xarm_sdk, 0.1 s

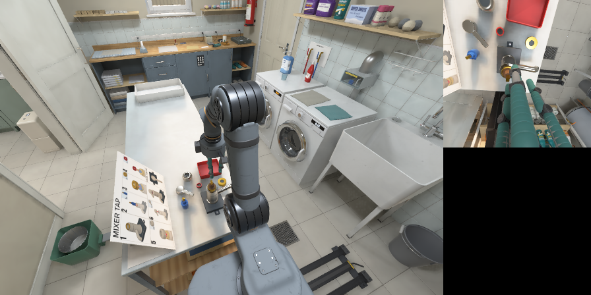R 501 -6 1075, 2 0 -100, 77 -64 1, 41. Base. Camera 17 139 1696, 68 -26 -69, -35 -94 0
arm.set_servo_cartesian([501.2, -6.1, 1074.9, 179.4, -0.8, 50.1])
arm.set_gripper_position(272)
base.move(0.0, 0.0, 0.0)

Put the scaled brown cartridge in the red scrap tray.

arm.set_servo_cartesian([481.6, 13.0, 1059.9, 179.8, -0.5, 36.6])
base.move(0.0, 0.1, 0.0)
